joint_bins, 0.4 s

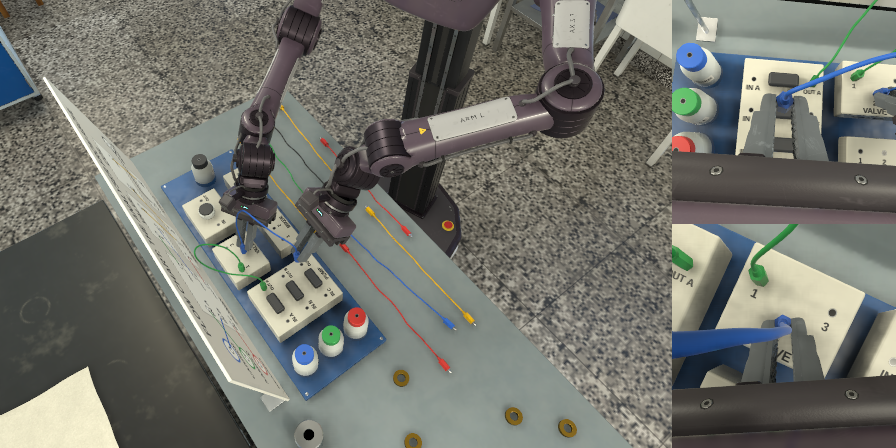R joints 29 7 -24 61 -19 -56 32, 667 -112 84, 47 8 -88, 17 -99 0, 11. L joints 76 28 -93 78 -41 -26 107, 672 55 217, 58 -22 -78, -35 -94 0, 12. Torso joints 919. Base. Camera 1013 350 1046, -44 -28 -85, -55 84 1

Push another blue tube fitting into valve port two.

128 129 125 124 132 135 127 0 128 127 128 126 128 129 127 1 128 128 128 128
